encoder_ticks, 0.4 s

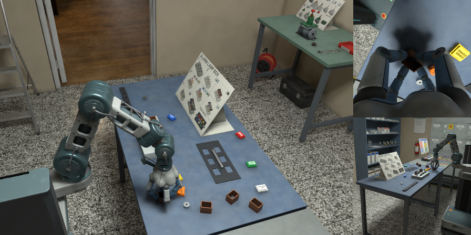R joints 84 23 17 122 0 41 -10, -19 -476 41, 0 0 -100, -13 -99 0, 40, tips 0 -29 158, 24 0 156, 0 30 158, -25 0 156. Torso joints 594. Base. Camera -802 -218 1045, 75 -29 -60, -33 -94 3
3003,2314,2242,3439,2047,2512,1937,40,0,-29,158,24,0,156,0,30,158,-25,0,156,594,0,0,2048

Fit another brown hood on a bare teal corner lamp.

2968,2299,2127,3476,2046,2589,1896,24,0,-21,155,19,0,155,0,18,154,-20,0,154,594,0,0,2048
